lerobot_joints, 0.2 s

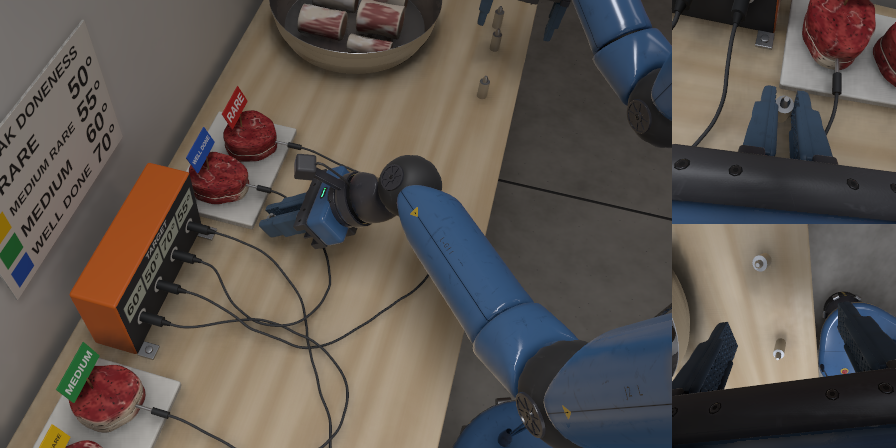R joints 46 8 107 1 -109 -144, 371 -513 102, 9 -7 -99, -99 -15 -8, 94. L joints -43 13 72 -47 -56 -113, 571 -60 32, 79 10 -61, 12 -99 0, 17. Torso joints 791. Base. Camera 259 463 848, 23 -54 -81, -92 -40 1
{"right_j1.pos": 46.1, "right_j2.pos": 8.2, "right_j3.pos": 107.2, "right_j4.pos": 1.1, "right_j5.pos": -109.1, "right_j6.pos": -144.1, "right_grip.pos": 100, "left_j1.pos": -43.3, "left_j2.pos": 13.3, "left_j3.pos": 72.1, "left_j4.pos": -47.3, "left_j5.pos": -56.2, "left_j6.pos": -112.8, "left_grip.pos": 18, "t1.pos": 790.6, "forward.pos": 0.0, "left.pos": 0.0, "turn_left.pos": 0.0}

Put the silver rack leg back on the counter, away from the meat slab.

{"right_j1.pos": 46.1, "right_j2.pos": 8.2, "right_j3.pos": 107.2, "right_j4.pos": 1.1, "right_j5.pos": -109.1, "right_j6.pos": -144.1, "right_grip.pos": 100, "left_j1.pos": -43.3, "left_j2.pos": 13.4, "left_j3.pos": 71.9, "left_j4.pos": -47.4, "left_j5.pos": -56.2, "left_j6.pos": -112.8, "left_grip.pos": 0, "t1.pos": 790.6, "forward.pos": 0.2, "left.pos": 0.1, "turn_left.pos": 0.0}
